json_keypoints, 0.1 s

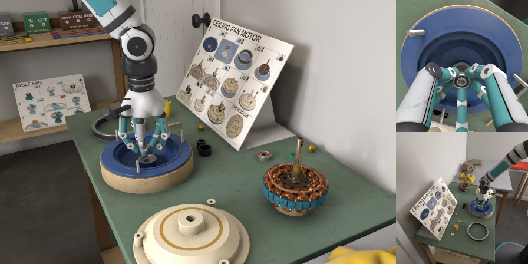R 480 -211 59, -1 0 -100, 53 85 -1, 27, tips 0 -21 146, 20 -6 146, 12 17 146, -13 17 146, -21 -7 146. Base. Camera 192 -973 511, 44 77 -46, 87 -50 -1
{"arm": {"points": [480.9, -210.7, 179.4, 467.5, -230.6, 59.6, 492.2, -191.2, 59.3], "thumb": [0.0, -21.3, 146.2], "index": [20.3, -6.4, 146.2], "middle": [12.1, 17.0, 146.3], "ring": [-12.8, 17.4, 146.3], "little": [-21.0, -7.0, 146.3]}, "base": [0.0, 0.0, 0.000]}

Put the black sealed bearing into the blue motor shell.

{"arm": {"points": [480.4, -211.0, 172.7, 470.8, -224.7, 52.8, 487.8, -197.7, 52.6], "thumb": [0.0, -15.4, 143.9], "index": [12.2, -4.3, 142.2], "middle": [7.6, 9.7, 142.5], "ring": [-8.4, 9.7, 142.3], "little": [-12.6, -3.9, 142.5]}}
